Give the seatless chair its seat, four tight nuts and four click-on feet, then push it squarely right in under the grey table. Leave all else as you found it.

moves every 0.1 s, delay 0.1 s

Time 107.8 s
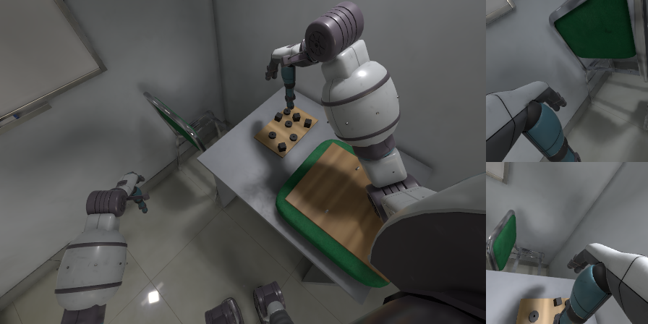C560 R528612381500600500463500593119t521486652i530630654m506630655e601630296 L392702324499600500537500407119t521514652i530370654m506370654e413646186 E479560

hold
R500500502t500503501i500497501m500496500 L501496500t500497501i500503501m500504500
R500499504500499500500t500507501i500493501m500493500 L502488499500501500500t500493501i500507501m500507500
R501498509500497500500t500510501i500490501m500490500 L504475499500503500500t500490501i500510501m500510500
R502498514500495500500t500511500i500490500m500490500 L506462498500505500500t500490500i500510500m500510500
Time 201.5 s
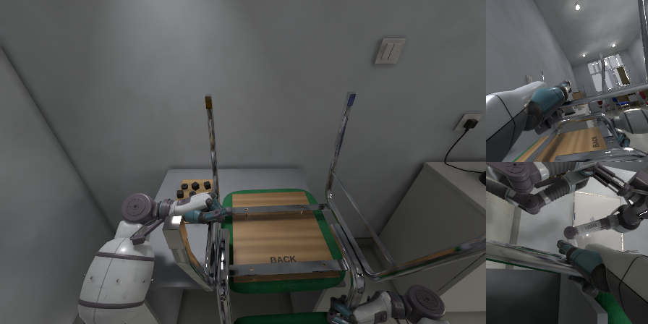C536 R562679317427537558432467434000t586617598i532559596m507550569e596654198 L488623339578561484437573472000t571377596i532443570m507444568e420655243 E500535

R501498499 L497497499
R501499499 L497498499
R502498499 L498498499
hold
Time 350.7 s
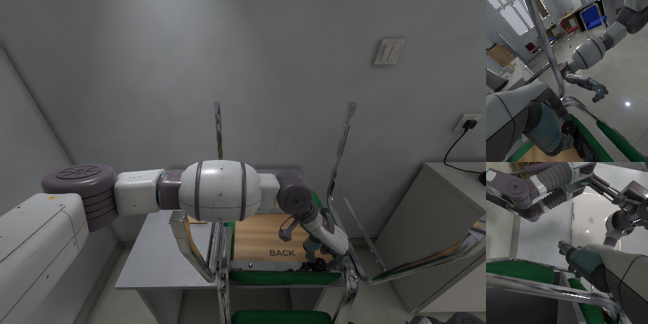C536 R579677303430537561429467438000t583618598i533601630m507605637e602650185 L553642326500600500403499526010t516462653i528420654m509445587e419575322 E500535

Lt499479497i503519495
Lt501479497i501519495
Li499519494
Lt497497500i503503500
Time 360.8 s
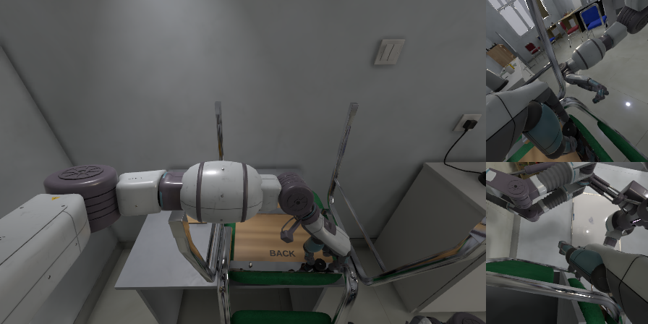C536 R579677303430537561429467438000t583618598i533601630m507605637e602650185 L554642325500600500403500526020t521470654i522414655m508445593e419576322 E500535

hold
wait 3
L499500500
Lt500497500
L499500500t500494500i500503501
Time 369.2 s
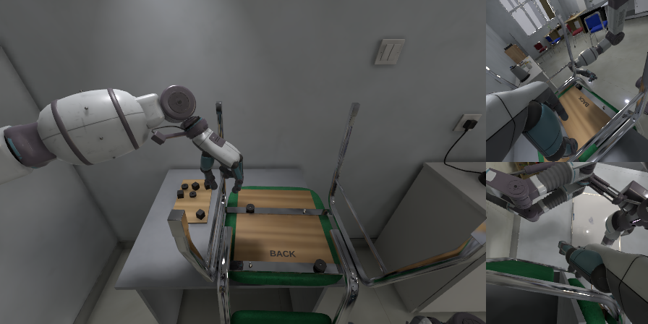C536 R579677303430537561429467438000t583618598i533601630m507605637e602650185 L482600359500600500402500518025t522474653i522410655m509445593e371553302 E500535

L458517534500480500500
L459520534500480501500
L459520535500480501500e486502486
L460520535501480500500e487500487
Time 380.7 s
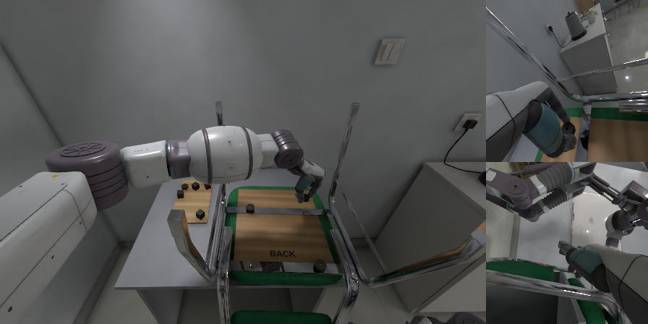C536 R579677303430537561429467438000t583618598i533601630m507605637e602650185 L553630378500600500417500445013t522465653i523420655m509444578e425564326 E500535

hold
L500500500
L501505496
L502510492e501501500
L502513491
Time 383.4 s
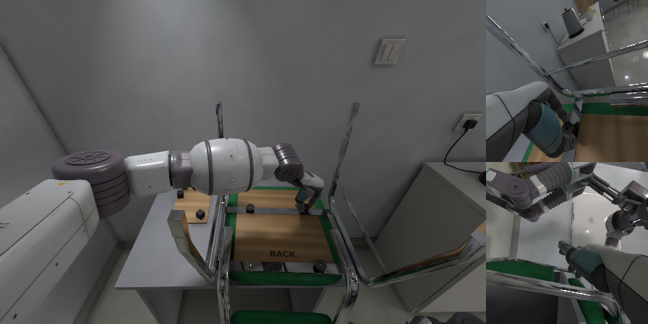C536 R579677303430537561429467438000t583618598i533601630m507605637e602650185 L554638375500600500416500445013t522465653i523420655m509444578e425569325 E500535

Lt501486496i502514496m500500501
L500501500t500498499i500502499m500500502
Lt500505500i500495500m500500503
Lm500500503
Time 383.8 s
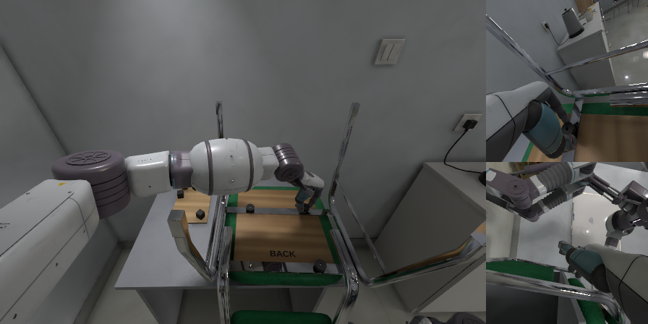C536 R579677303430537561429467438000t583618598i533601630m507605637e602650185 L554639375500600500416500445015t522467653i523419655m509444580e425569325 E500535

Lm500500503
hold
Lm500500502
Lt500497500i500503500m500500502
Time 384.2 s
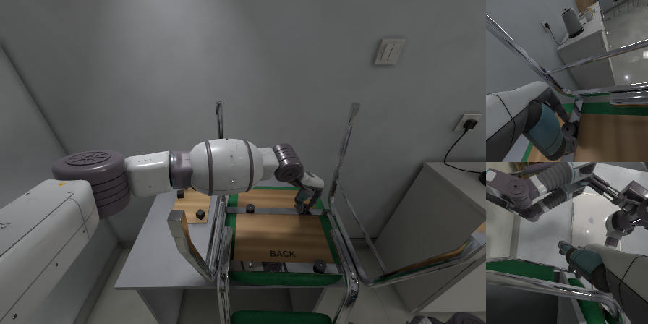C536 R579677303430537561429467438000t583618598i533601630m507605637e602650185 L554639375500600500416500445021t522470653i523415655m509444583e425569325 E500535

Lt501490499i501510499
Lt502483497i502517497
Lt502482496i502517496m500500501
Lt497484496i503517495
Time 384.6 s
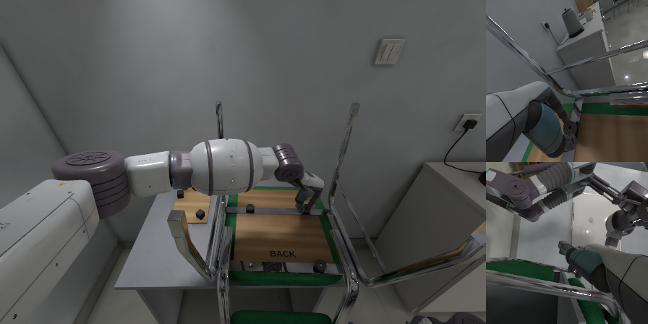C536 R579677303430537561429467438000t583618598i533601630m507605637e602650185 L554639375500600500416500445013t523465653i524420655m509444585e425569325 E500535

Lt496484496m500500501
Lt496483496i505517495
Lt498482496i505518495
Lt499481497i505518495m500500501
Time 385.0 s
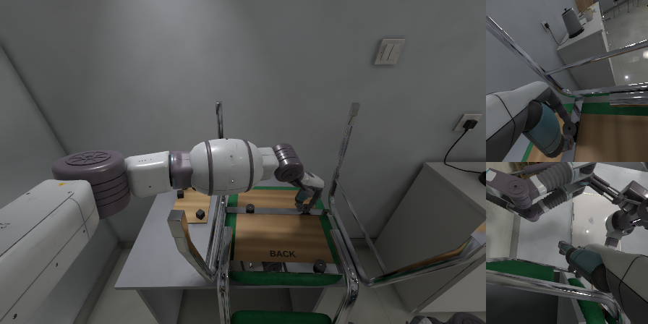C536 R579677303430537561429467438000t583618598i533601630m507605637e602650185 L554639375500600500416500445011t515464652i528420655m509444586e425569325 E500535

Lt500481497i503519495
Lt502480497i502519495
Lt504480497i500518495
hold
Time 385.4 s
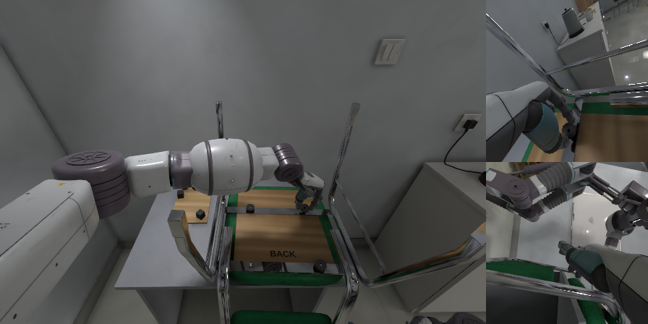C536 R579677303430537561429467438000t583618598i533601630m507605637e602650185 L554639375500600500417500445000t507457652i537429654m509444586e425569325 E500535

Lt494506501i506493502
Lt492510502i508489503
Lt494512502i506488503
Lt503511501i497490501
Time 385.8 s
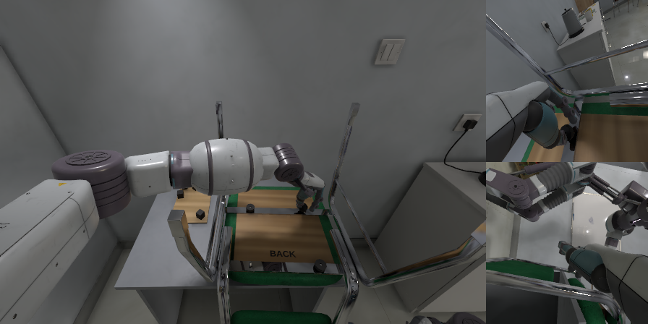C536 R579677303430537561429467438000t583618598i533601630m507605637e602650185 L554639375500600500416500445001t502457653i542428655m509444586e425569325 E500535

Lt513510500i489490500
Lt518509500i484491500
Lt515505499i487496499
Lt509496499i493505499
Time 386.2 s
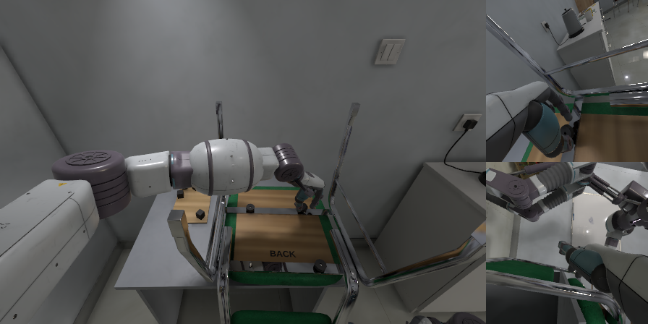C536 R579677303430537561429467438000t583618598i533601630m507605637e602650185 L554639375500600500416500445018t517468653i529416655m509444586e425569325 E500535

Lt504487497i498514497
Lt502482496i501518496
Lt498486497i502514497
Lt496491498i502508498
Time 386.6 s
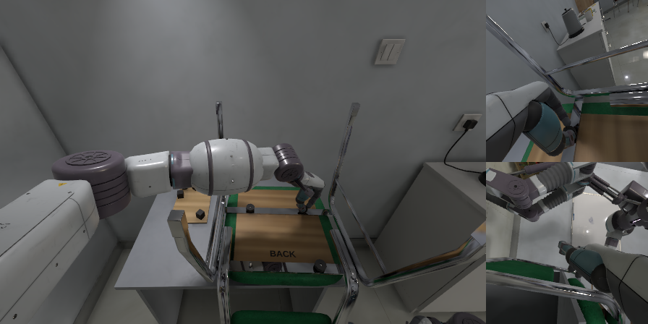C536 R579677303430537561429467438000t583618598i533601630m507605637e602650185 L554639375500600500416500445002t523458651i525428653m509444586e425569325 E500535

Lt496491498i503508498
Lt496490497i504508497
Lt496489497i505508497
Lt496488498i504508497
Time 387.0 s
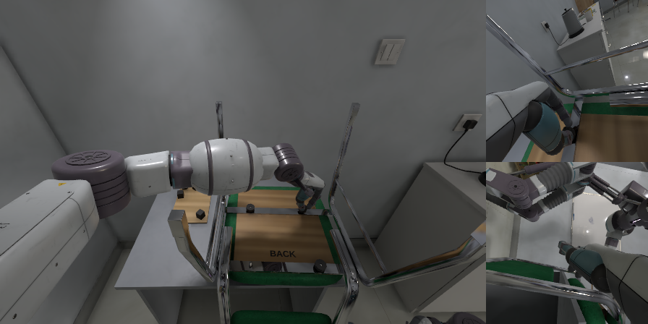C536 R579677303430537561429467438000t583618598i533601630m507605637e602650185 L554638375500600500417500445000t518457651i528431653m509444586e425569325 E500535

Lt497488499i503508499
Lt498489499i502506499
Lt499489499i502505500
Lt491506501i508488504
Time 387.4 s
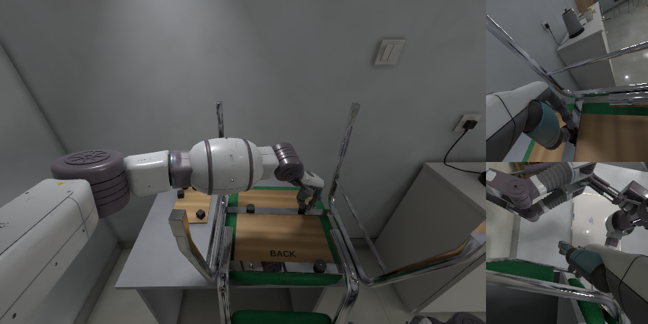C536 R579677303430537561429467438000t583618598i533601630m507605637e602650186 L554638375500600500417500445000t513450652i533440651m509444586e425569325 E500535

Lt489509501i510485504
Lt491510501i508487503
Lt499510500i500491501
Lt509510500i491491500
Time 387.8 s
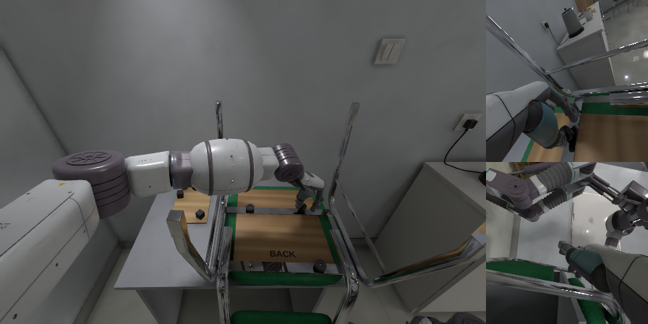C536 R579677303430537561429467438000t583618598i533601630m507605637e602650185 L554639375500600500416500445003t502458653i543426655m509444586e425569325 E500535

Lt516510500i484491500
Lt517508500i485493500
Lt511500499i491501499
Lt505490498i497510498
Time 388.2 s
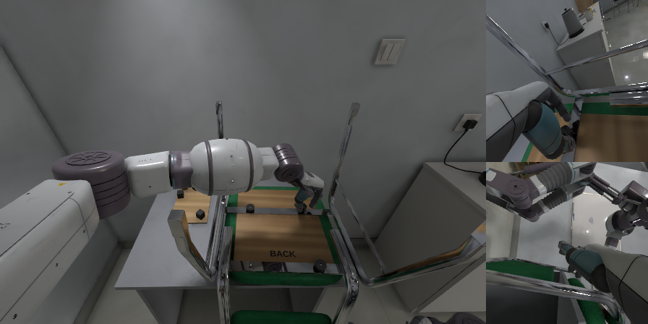C536 R579677303430537561429467438000t583618598i533601630m507605637e602650185 L554639375500600500417500445019t520469653i526416655m509444586e425569325 E500535

Lt502483497i500517497
Lt498484497i502516497
hold
Lt497488497i503511497
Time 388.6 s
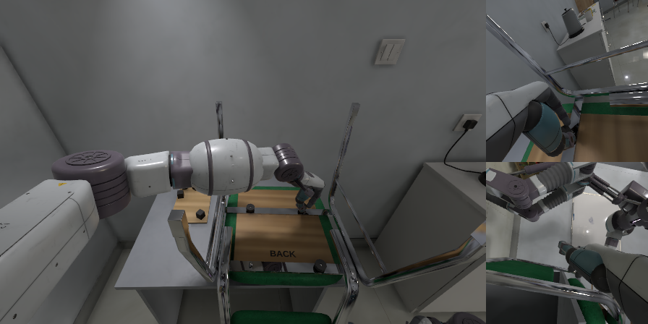C536 R579677303430537561429467438000t583618598i533601630m507605637e602650185 L554639375500600500416500445006t520461652i525426654m509444586e425569325 E500535

Lt498487497i504510497
Lt498486497i504510496
Lt497492499i504504499
Lt497494500i504503500
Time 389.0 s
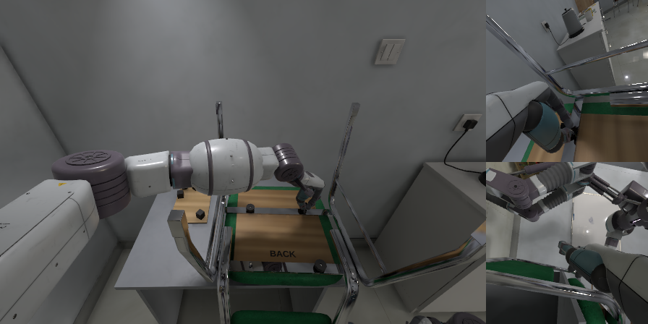C536 R579677303430537561429467438000t583618598i533601630m507605637e602650185 L554639375500600500417500445000t517449650i530436651m509444586e425569325 E500535

Lt497494500i503504500
Lt498495500i502504499
Lt490511503i507490504
Lt489515503i509487504
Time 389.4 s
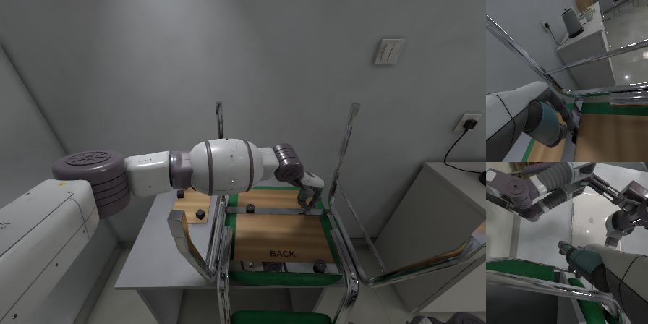C536 R579677303430537561429467438000t583618598i533601630m507605637e602650185 L554639375500600500416500445000t513443650i534440651m509444586e425569325 E500535

Lt490514502i509488503
Lt497509501i503492501
Lt505510500i495491500
Lt514510500i487490500
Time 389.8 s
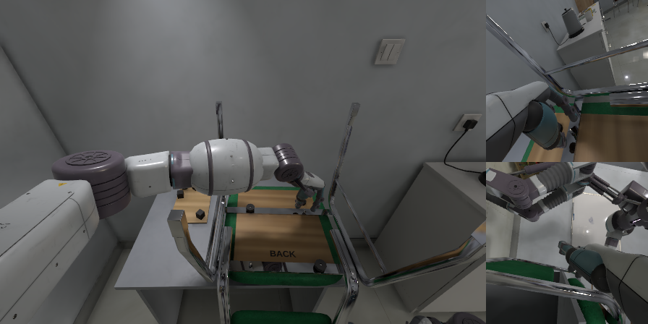C536 R579677303430537561429467438000t583618598i533601630m507605637e602650185 L554639375500600500416500445006t503460653i542424655m509444586e425569325 E500535

Lt517509500i483492500
Lt513503500i487498500
Lt507494499i494507499
Lt504485497i500515497
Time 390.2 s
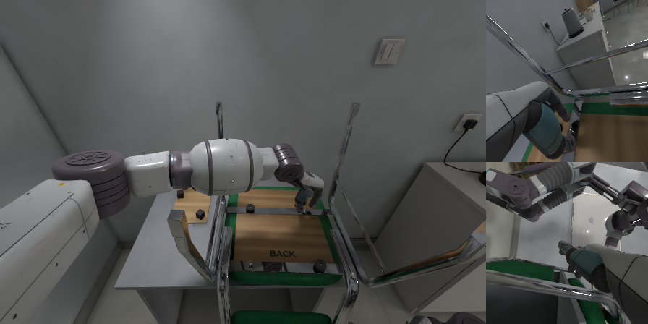C536 R579677303430537561429467438000t583618598i533601630m507605637e602650185 L554639375500600500416500445019t520469653i525415655m509444586e425569325 E500535

Lt502482496i501517496
Lt498488497i502513497
Lt496494498i502507498
Lt495497499i503503499
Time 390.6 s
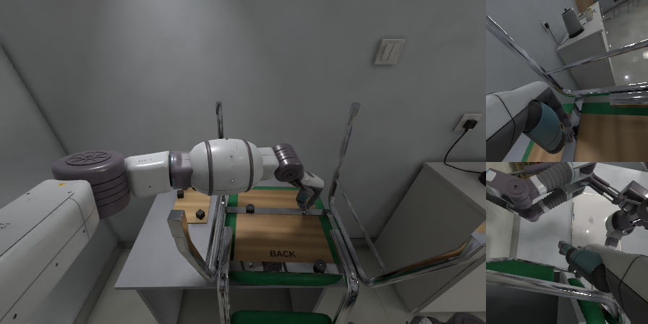C536 R579677303430537561429467438000t583618598i533601630m507605637e602650185 L554639375500600500416500445000t522452650i526434651m509444586e425569325 E500535

Lt496496499i504503499
Lt496495500i504503499
Lt496494500i504504499
Lt496494501i503504500
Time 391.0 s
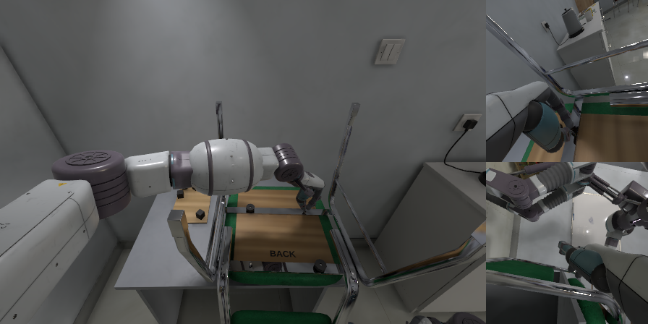C536 R579677303430537561429467438000t583618598i533601630m507605637e602650185 L554639375500600500416500445000t516448649i531436651m509444586e425569325 E500535

Lt497495501i502504500
Lt499496501i502504500
Lt490513502i508488504
Lt488516502i510485504
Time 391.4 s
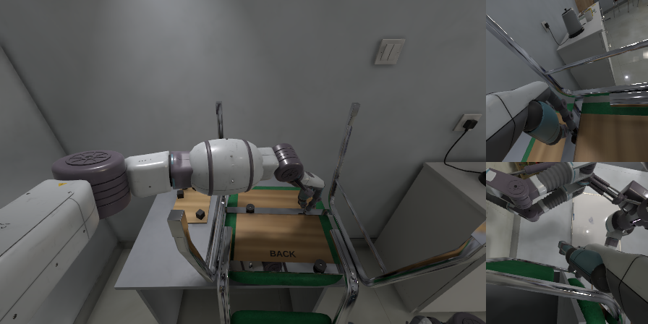C536 R579677303430537561429467438000t583618598i533601630m507605637e602650185 L554639375500600500416500445000t513443651i534440651m509444586e425569325 E500535

Lt491515501i508486503
Lt500511501i499490501
Lt510511500i490490500
Lt517510500i484491500
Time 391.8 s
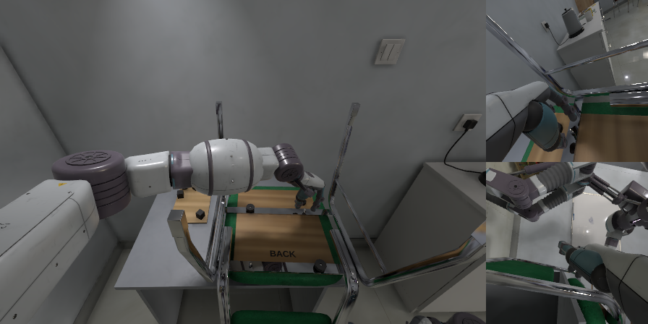C536 R579677303430537561429467438000t583618598i533601630m507605637e602650185 L554639375500600500416500445008t504462653i541422655m509444587e425569325 E500535

Lt516506500i485496500
Lt510498499i492503499
Lt505488498i498512498
Lt503482496i501517496
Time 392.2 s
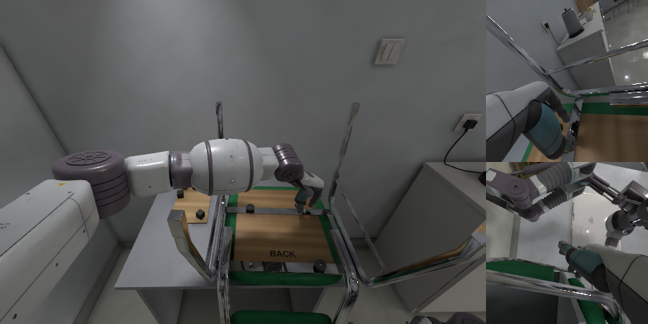C536 R579677303430537561429467438000t583618598i533601630m507605637e602650185 L554639375500600500417500445015t522467652i524418654m509444587e425569325 E500535

Lt498485497i502515497
hold
Lt496496499i502504499
Lt496497500i503503499
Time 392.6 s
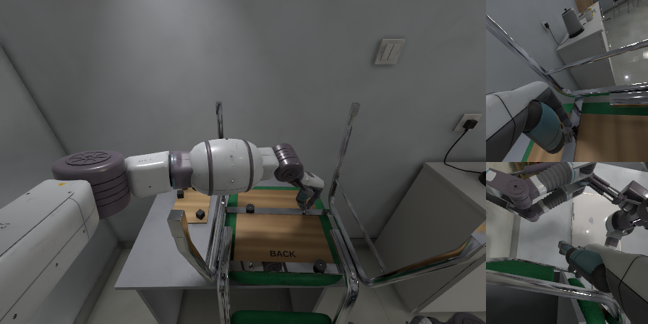C536 R579677303430537561429467438000t583618598i533601630m507605637e602650185 L554639375500600500416500445000t521451650i526434652m509444587e425569325 E500535

Lt495496500i504503499
Lt495495500i504504499
Lt496494500i504504499
Lt497494500i503504499
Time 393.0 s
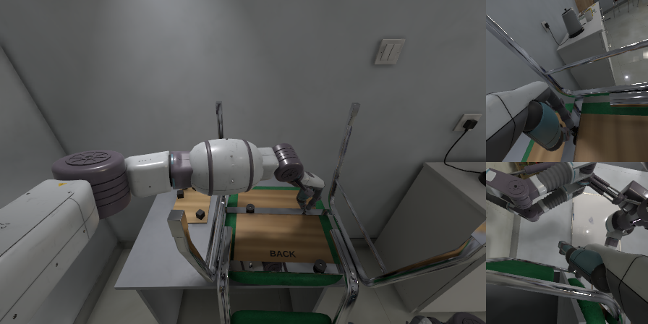C536 R579677303430537561429467438000t583618598i533601630m507605637e602650185 L554639375500600500416500445000t515447650i531437651m509444587e425569325 E500535

Lt498495500i502504500
Lt491512503i508489505
Lt489515503i509486505
L500501500t490514502i508488503
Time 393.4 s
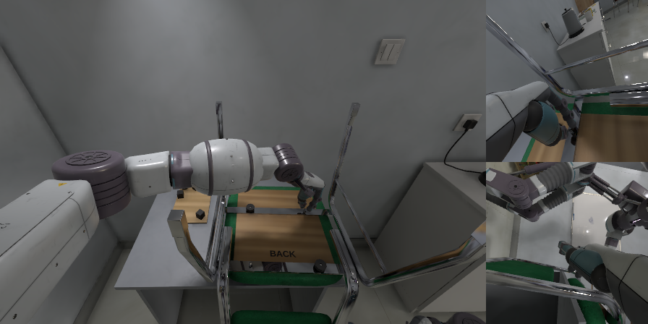C536 R579677303430537561429467438000t583618598i533601630m507605637e602650185 L554639375500600500416500445000t508449652i538434654m509444587e425569325 E500535

Lt498510500i502492500
Lt507510500i493491500
Lt515511500i486490500
Lt517508500i484493500
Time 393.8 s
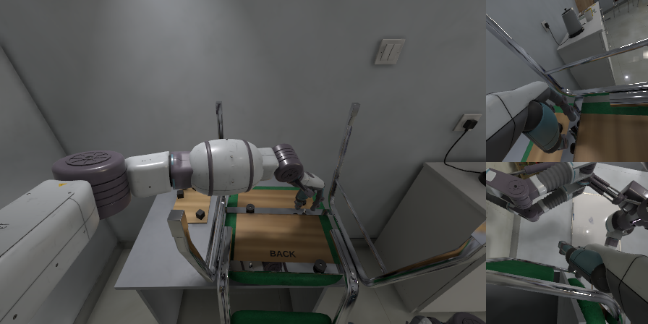C536 R579677303430537561429467438000t583618598i533601630m507605637e602650185 L554639375500600500416500445011t507464653i538420655m509444587e425569325 E500535

Lt512502499i489499499
Lt506492498i495509498
Lt503484497i500516497
Lt502483497i501516497
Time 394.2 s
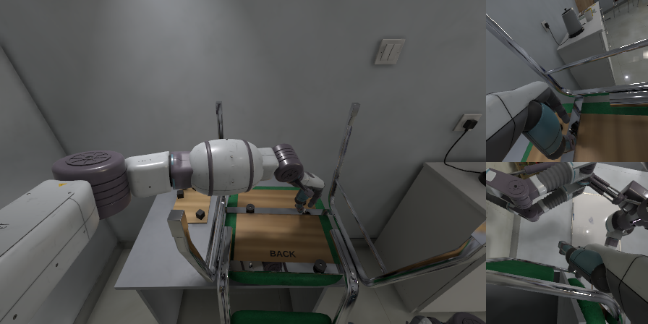C536 R579677303430537561429467438000t583618598i533601630m507605637e602650185 L554639375500600500416500445015t522466652i524419654m509444587e425569325 E500535

Lt498489497i502511497
Lt496494499i502505499
Lt495497499i503503499
Lt495496500i504503499
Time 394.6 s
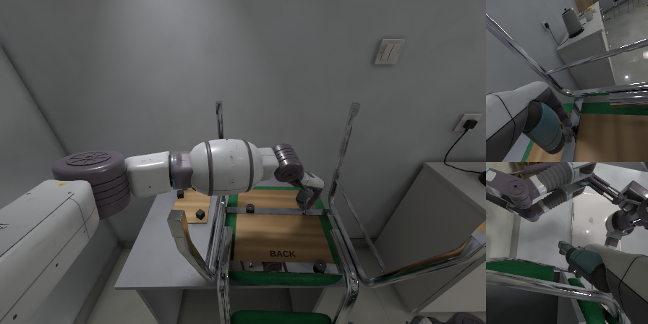C536 R579677303430537561429467438000t583618598i533601630m507605637e602650185 L554639375500600500416500445000t520451649i527434651m509444587e425569325 E500535

Lt495495500i504504499
Lt496494500i504504499
Lt497494500i503504499
Lt498495500i503504500
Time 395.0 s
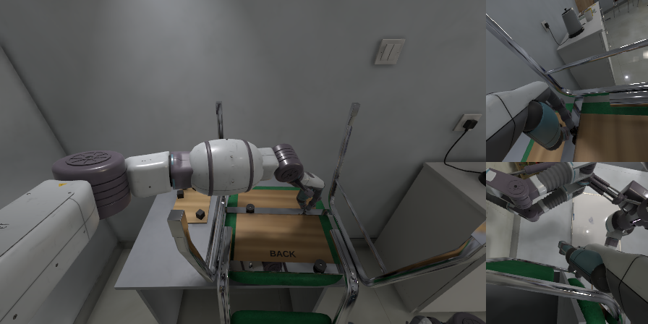C536 R579677303430537561429467438000t583618598i533601630m507605637e602650185 L554639375500600500416500445000t515447650i531437651m509444587e425569325 E500535

Li502504500
Lt489514503i508488505
Lt488517503i510485504
Lt491515502i506486503
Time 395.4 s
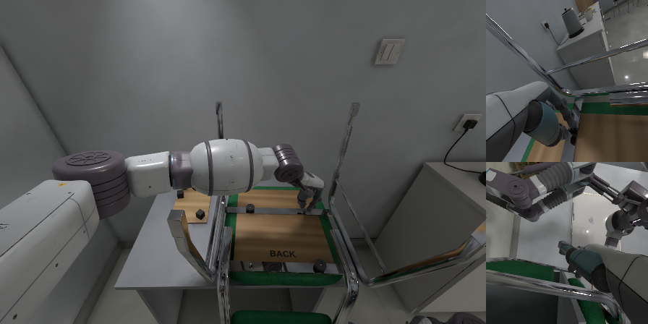C536 R579677303430537561429467438000t583618598i533601630m507605637e602650185 L554639375500600500416500445000t507450652i539434653m509444587e425569325 E500535

Lt502512501i497489501
Lt512511500i488490500
Lt518509500i484491500
Lt515505500i487496500
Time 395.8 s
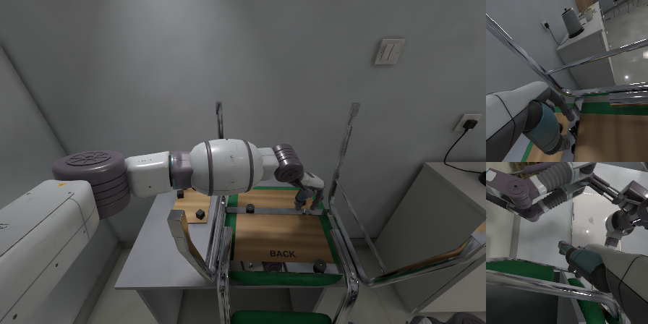C536 R579677303430537561429467438000t583618598i533601630m507605637e602650185 L554639375500600500416500445014t511466653i534418655m509444587e425569325 E500535

Lt508496499i493505499
Lt504487497i499514497
Lt502482496i501518496
Lt498486497i502514497
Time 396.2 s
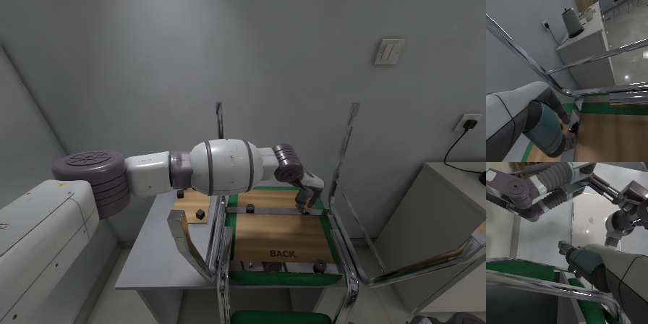C536 R579677303430537561429467438000t583618598i533601630m507605637e602650185 L554639375500600500416500445005t523460651i525426653m509444587e425569325 E500535

Lt496492498i502507498
Lt496497499i503503499
Lt496496499i503503499
Lt496495500i504503499
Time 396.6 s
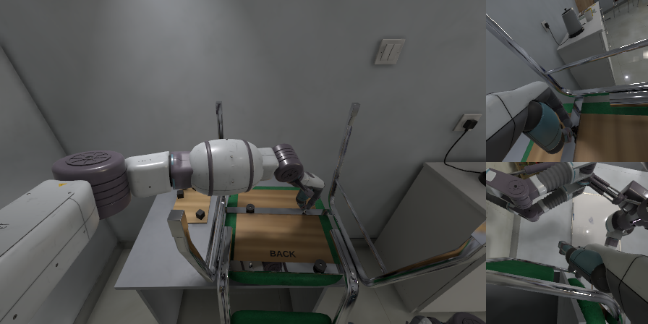C536 R579677303430537561429467438000t583618598i533601630m507605637e602650185 L554639375500600500416500445000t519451649i528434651m509444587e425569325 E500535

Lt496494500i504504499
Lt496494500i503504499
Lt497495501i503505500
Lt498496501
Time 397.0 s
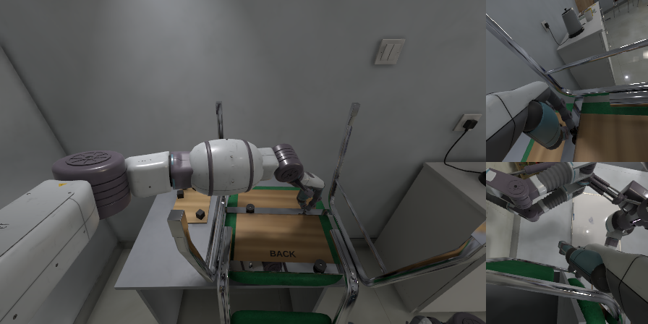C536 R579677303430537561429467438000t583618598i533601630m507605637e602650185 L554639375500600500416500445000t514445650i533438650m509444587e425569325 E500535

Lt491513503i508489504
Lt488516502i509485504
Li508487503
Lt499510500i501491501
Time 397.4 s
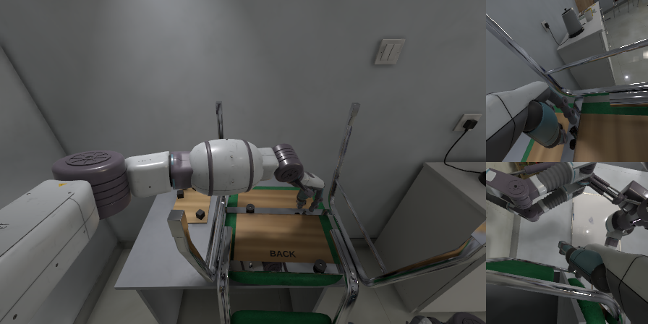C536 R579677303430537561429467438000t583618598i533601630m507605637e602650185 L554639375500600500416500445000t504456653i541428654m509444587e425569325 E500535

Lt509510500i492491500
Lt516511500i484491500
Lt516508500i484493500
Lt511500500i490501500
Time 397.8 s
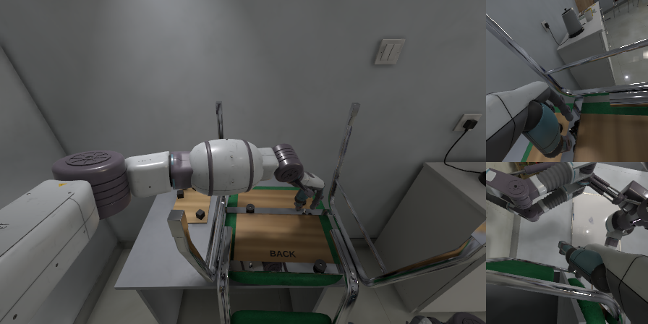C536 R579677303430537561429467438000t583618598i533601630m507605637e602650185 L554639375500600500416500445017t515468653i531417655m509444587e425569325 E500535

Lt506490498i497510498
Lt503483497i501517497
Lt498484496i502516496
hold
